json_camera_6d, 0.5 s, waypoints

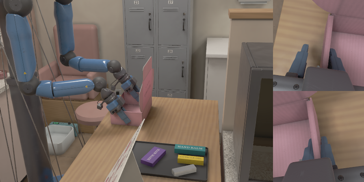R -43 141 1510, 61 77 17, -24 38 -89, 13. L 18 33 1730, 63 74 23, -24 47 -85, 42. Base. Camera 730, -3 -93 -38
{"right": {"position": [-0.043, 0.141, 1.510], "rotation": [0.755, -0.507, -0.416, -0.237, 0.381, -0.894], "gripper": 0.013}, "left": {"position": [0.018, 0.033, 1.730], "rotation": [0.738, -0.480, -0.475, -0.245, 0.466, -0.850], "gripper": 0.042}, "base": [0.000, 0.000, 0.000]}

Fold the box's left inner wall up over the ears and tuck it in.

{"right": {"position": [-0.046, 0.154, 1.507], "rotation": [0.753, -0.510, -0.416, -0.240, 0.375, -0.895], "gripper": 0.000}, "left": {"position": [0.022, 0.037, 1.740], "rotation": [0.735, -0.474, -0.485, -0.230, 0.498, -0.836], "gripper": 0.040}, "base": [0.000, 0.000, 0.000]}
